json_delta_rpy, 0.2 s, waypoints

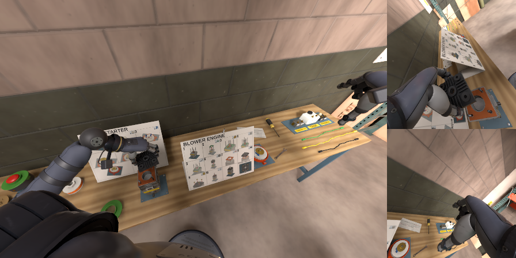R 538 -300 1414, 50 0 -87, 87 0 50, 70, tips 15 -13 123, 15 101 125, 6 43 74, -10 40 66, -22 39 59. L 362 312 1111, 3 -4 -100, -70 72 -5, 82, tips 15 1 125, 24 -96 125, 6 -96 125, -10 -43 56, -22 -42 51. Base. Camera 127 22 1626, 66 19 -72, 27 -96 0

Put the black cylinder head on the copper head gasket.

{"right": {"position": {"x": -0.1, "y": -0.2, "z": 0.0}, "index": {"index_x": 0.0, "index_y": 4.2, "index_z": -1.9}, "middle": {"middle_x": 0.0, "middle_y": -0.1, "middle_z": 0.0}, "ring": {"ring_x": -0.1, "ring_y": 0.1, "ring_z": -0.8}, "little": {"little_x": 0.3, "little_y": 0.0, "little_z": 0.0}}, "left": {"position": {"x": -25.3, "y": 2.6, "z": -6.2}, "rotation": {"roll": 0.0, "pitch": 2.2, "yaw": -7.0}, "grip": 0.70, "thumb": {"thumb_x": 1.5, "thumb_y": -38.0, "thumb_z": -3.0}, "index": {"index_x": -0.7, "index_y": 20.9, "index_z": 0.8}, "middle": {"middle_x": -0.9, "middle_y": 18.9, "middle_z": -1.4}, "ring": {"ring_x": -0.1, "ring_y": -0.3, "ring_z": -0.2}, "little": {"little_x": 0.7, "little_y": 0.8, "little_z": 0.8}}}
